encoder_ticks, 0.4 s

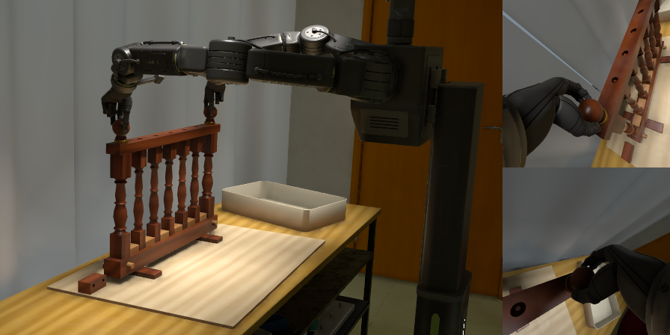R joints 106 17 -125 51 84 -74 90, 706 -238 422, 0 0 -100, 59 -81 0, 41, tips 13 12 105, 21 65 106, 5 67 106, -9 36 47, -18 35 42. L joints 96 36 -100 52 111 -53 -23, 702 257 423, 0 0 -100, -83 56 1, 42, tips 12 -12 105, 21 -66 106, 6 -66 106, -8 -34 48, -18 -34 43. Torso joints 925. Base. Camera -315 1681 658, 40 -90 -19, -91 -42 4
3253,2236,622,2634,2999,1207,3077,41,13,12,105,21,65,106,5,67,106,-9,36,47,-18,35,42,3144,2461,909,2643,3314,1441,1784,42,12,-12,105,21,-66,106,6,-66,106,-8,-34,48,-18,-34,43,925,0,0,2048

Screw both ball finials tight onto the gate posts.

3247,2427,717,2779,3071,1510,2437,51,12,7,105,20,71,106,5,70,106,-9,34,52,-18,33,47,3291,2389,635,2802,2977,1426,2777,52,13,-8,105,20,-70,106,6,-73,105,-8,-34,52,-18,-33,46,925,0,0,2048
